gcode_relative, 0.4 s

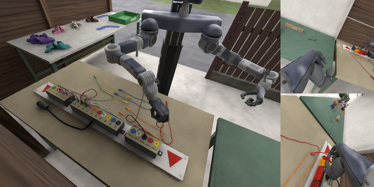R 615 -106 907, 26 -12 -96, 42 91 0, 0, tips 18 37 106, 18 60 107, 6 45 63, -10 43 56, -22 42 51. L 400 425 921, 8 -82 -57, -100 -9 0, 11, tips 17 -28 106, 17 -66 108, 7 -44 74, -10 -40 66, -21 -39 60. Base. Camera 1015 -190 1482, -72 -3 -70, -10 99 6

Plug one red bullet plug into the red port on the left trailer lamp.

T1 G91 G1 X-64.7 Y9.6 Z-58.0 A0.3 B0.1 C-9.8 S0.0
T1 M100 (thumb) 0.4 2.6 -2.2
T1 M100 (index) 0.7 -3.1 -2.8
T2 G91 G1 X0.0 Y0.0 Z0.0 A0.0 B0.0 C0.0 S11.4
